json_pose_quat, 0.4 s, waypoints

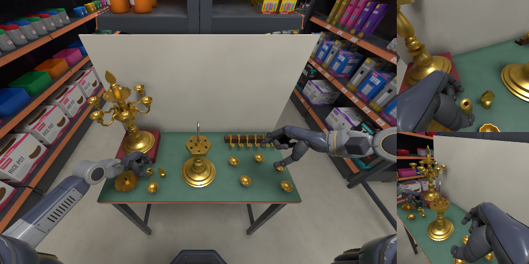R 382 -213 290, -6 53 -85, 90 39 18, 32, tips 15 14 125, 15 79 125, 6 43 75, -10 40 66, -21 39 60. L 466 218 62, 0 -47 -88, -100 0 0, 32, tips 15 -14 124, 15 -79 125, 6 -44 74, -10 -40 66, -21 -39 59. Base. Head 0 47. Camera 112 0 673, 68 0 -73, 0 -100 0
{"right": {"position": [0.382, -0.213, 0.290], "rotation": [0.172, -0.508, -0.815, -0.218], "gripper": 0.032, "thumb": [0.015, 0.014, 0.125], "index": [0.015, 0.079, 0.125], "middle": [0.006, 0.043, 0.075], "ring": [-0.010, 0.040, 0.066], "little": [-0.021, 0.039, 0.060]}, "left": {"position": [0.466, 0.218, 0.062], "rotation": [0.171, 0.685, -0.687, 0.173], "gripper": 0.032, "thumb": [0.015, -0.014, 0.124], "index": [0.015, -0.079, 0.125], "middle": [0.006, -0.044, 0.074], "ring": [-0.010, -0.040, 0.066], "little": [-0.021, -0.039, 0.059]}, "base": [0.000, 0.000, 0.000], "head": [-0.001, 0.819]}

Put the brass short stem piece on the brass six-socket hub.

{"right": {"thumb": [0.015, 0.014, 0.124], "ring": [-0.010, 0.040, 0.067]}, "left": {"position": [0.467, 0.218, 0.032], "gripper": 0.020, "thumb": [0.015, -0.023, 0.124], "index": [0.015, -0.070, 0.125]}}
